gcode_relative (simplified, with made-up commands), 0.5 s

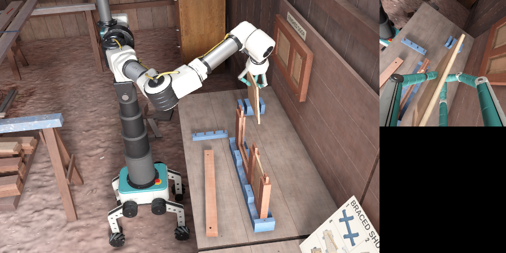R 577 -299 1189, 9 53 -84, 99 0 11, 8, tips 0 -18 199, 5 5 196, -5 4 196. Base. Camera 254 -1545 1972, 3 79 -62, 100 -8 -5

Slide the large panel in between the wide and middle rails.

G91 G1 X-24.6 Y-68.7 Z-8.3 A3.8 B4.4 C1.8 S21.6
